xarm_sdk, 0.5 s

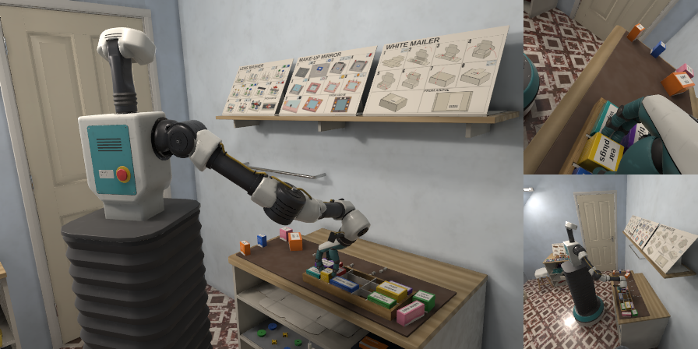R 301 -532 72, -5 3 -100, 52 86 0, 35, tips 15 21 124, 24 71 126, 7 71 125, -10 42 58, -22 41 53. Base. Camera -925 -728 699, 92 32 -21, 32 -95 -6
arm.set_servo_cartesian([300.7, -532.3, 71.8, 180.0, -3.3, 148.8])
arm.set_gripper_position(309)
arm.move_thumb(14.5, 21.1, 124.3)
arm.move_index(23.8, 70.7, 125.7)
arm.move_middle(6.7, 71.3, 125.5)
arm.move_ring(-10.3, 41.8, 58.0)
arm.move_little(-21.6, 40.7, 52.8)
base.move(0.0, 0.0, 0.0)

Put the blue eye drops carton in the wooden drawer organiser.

arm.set_servo_cartesian([300.7, -531.1, 103.4, 180.0, -3.2, 148.8])
arm.set_gripper_position(404)
arm.move_thumb(14.5, 16.7, 124.3)
arm.move_index(23.8, 77.7, 125.7)
arm.move_middle(6.7, 77.3, 125.5)
arm.move_ring(-10.3, 40.5, 64.4)
arm.move_little(-20.6, 38.6, 57.5)
base.move(0.0, -0.1, 0.0)
